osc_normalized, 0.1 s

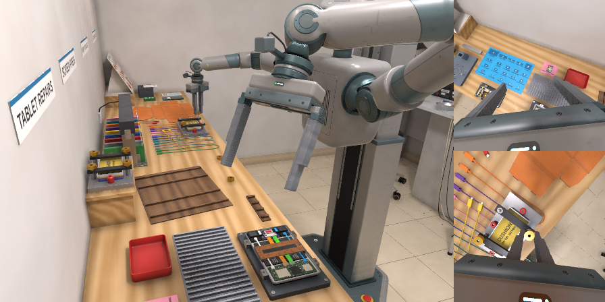R 400 -773 834, 0 0 -100, -88 -48 0, 27. L 576 538 1104, 41 25 -88, 52 -85 0, 128. Base. Camera 783 1025 1361, -27 -88 -39, -96 29 1

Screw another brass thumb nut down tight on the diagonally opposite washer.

[0.001, 0.006, -0.013, 0.000, 0.000, 0.000, 0.73, 0.000, 0.000, 0.000, 0.000, 0.000, 0.000, -1.00, 0.000, 0.000, 0.000]
